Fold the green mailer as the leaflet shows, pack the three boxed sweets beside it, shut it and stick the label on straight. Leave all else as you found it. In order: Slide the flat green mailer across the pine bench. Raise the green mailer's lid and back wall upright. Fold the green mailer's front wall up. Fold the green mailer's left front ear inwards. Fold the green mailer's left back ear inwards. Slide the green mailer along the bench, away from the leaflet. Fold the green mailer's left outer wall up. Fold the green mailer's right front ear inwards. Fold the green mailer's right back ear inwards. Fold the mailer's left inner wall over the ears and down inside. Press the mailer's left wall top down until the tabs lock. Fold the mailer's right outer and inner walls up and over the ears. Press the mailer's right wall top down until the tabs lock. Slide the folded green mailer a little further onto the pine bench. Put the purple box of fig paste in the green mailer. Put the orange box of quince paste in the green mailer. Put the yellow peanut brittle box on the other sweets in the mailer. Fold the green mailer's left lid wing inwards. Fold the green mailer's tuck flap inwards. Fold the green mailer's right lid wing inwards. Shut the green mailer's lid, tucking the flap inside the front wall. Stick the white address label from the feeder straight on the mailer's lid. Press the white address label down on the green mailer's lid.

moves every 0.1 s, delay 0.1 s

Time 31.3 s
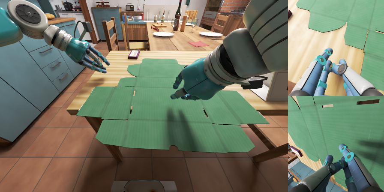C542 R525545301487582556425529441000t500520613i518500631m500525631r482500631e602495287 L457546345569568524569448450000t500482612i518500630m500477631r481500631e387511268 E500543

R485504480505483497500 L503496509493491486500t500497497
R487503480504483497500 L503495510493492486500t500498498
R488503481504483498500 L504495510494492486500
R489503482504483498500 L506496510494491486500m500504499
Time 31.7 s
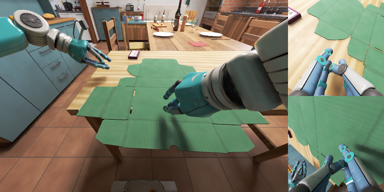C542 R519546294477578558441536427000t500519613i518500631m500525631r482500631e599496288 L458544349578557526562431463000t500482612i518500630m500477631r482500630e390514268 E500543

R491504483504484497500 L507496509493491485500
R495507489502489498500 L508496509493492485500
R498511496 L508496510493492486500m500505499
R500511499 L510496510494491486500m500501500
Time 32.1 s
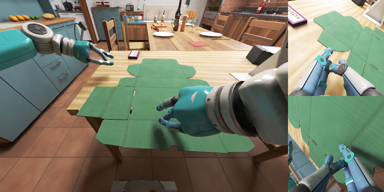C542 R515549287467576555460541418000t500519613i518500631m500525631r482500631e597497288 L461543354585541532549415479000t500482612i518500630m500478631r482500630e396518268 E500543

R500509499 L511496509494491486500
R500507500 L512496509493492486500
R500506500m500496499 L512495510493492486500
R500503500m500495499 L508497506496495491500
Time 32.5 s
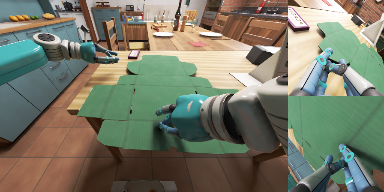C542 R515554287466577555460541418000t500519613i518500631m500525631r482500631e598499287 L466541359588526540531405493000t500482612i518500630m500477631r482500630e402522267 E500543

Rt500503497i501500500m500496499 L502498501499498497500
Rm500498500 Lt500497497
Ri502500500 Lt500498498
Rt500502498i503500501m500497500 Lt500502501i506500500m500495500r494500500
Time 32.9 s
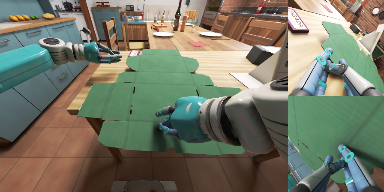C542 R515554287466577555460541418000t500519613i516500630m500524631r482500631e598499287 L468540360588520543524403498000t500482612i518500630m500477631r482500630e405524267 E500543

R500500499 Lt500513506m500492500
Rm500496499 Li508500501m500492500r492500501
Ri503500501m500498499 Lt500512505i514500502m500492499r486500502
Rm500499499 Lt500517508i516500501m500493499r484500502
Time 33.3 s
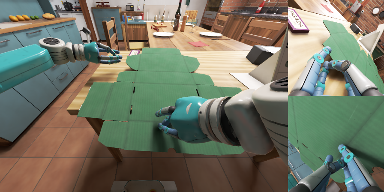C542 R515555287466577555460541418000t500519613i516500630m500524632r482500631e598500287 L468541360588520543524403498006t500491616i523500631m500471631r477500631e405524267 E500543

Rm500499500 Lt500526511i516500501m500493499r484500501
Ri507500501m500497500 Lt500525510i515500500m500493499r487500500
Lt500525506i514500499m500494498r490500499
Ri505500501 Lt500526503i508500499m500494498r492500499
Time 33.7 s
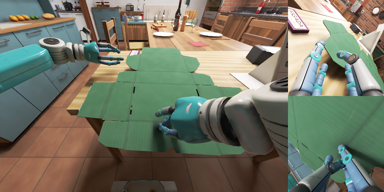C542 R515555287466577555460541418000t500520613i516500631m500525631r482500631e598500287 L468541360588521543524403498039t500516628i542500632m500463630r459500632e405524267 E500543

Ri506500501 Lt500526501i506500499m500494498r493500499
Lt500526498i507500499m500494498r490500498
Rm500498499 Lt500525496m500494498r490500498
Ri507500500 Lt500525494i506500499m500494497r490500498
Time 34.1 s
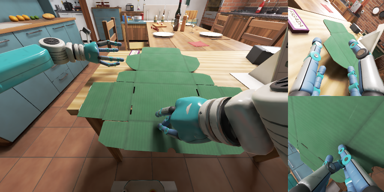C542 R515555287466577555460541418000t500519613i516500631m500525632r482500631e598500287 L468541360588520543524403498076t500547630i549500632m500457628r450500631e405524267 E500543

Ri507500500m500496499 Lt500524492i506500498m500494497r489500497
R500501500i508500500 Lt500523490i506500498r490500497
R500503500t500502498i508500500 Lt500522487i506500498m500499498
Ri509500500 Lt500521485m500501499r491500496
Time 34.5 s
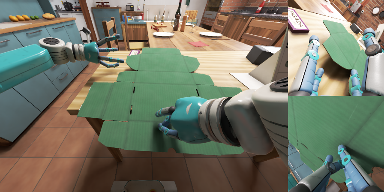C542 R515555287466577555460541418000t500520613i515500630m500524631r482500631e598500287 L468541360588520543524403498112t500577622i554500631m500451624r438500629e405524267 E500543

Rm500497500 Lt500518485r491500496
Ri509500500 Lt500511490i507500498r490500496
Ri507500499 Lt500504495r488500494
Ri508500500m500497499 Lt500500499r489500494
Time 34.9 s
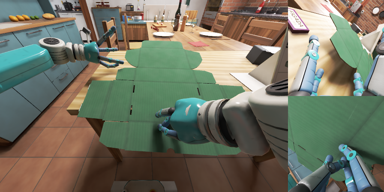C542 R515556287466577555460541418000t500520612i518500629m500525632r482500631e598500287 L468541360588520543524403498126t500600604i556500630m500452623r426500624e405524267 E500543

Ri509500500m500498499 Lt500498501i506500498r494500497
R500497500i507500501m500497499 Lt500499500i506500498r494500497
R500496500i506500502m500497499 Li506500498r494500497
Rt500502498m500497500 Lr495500496
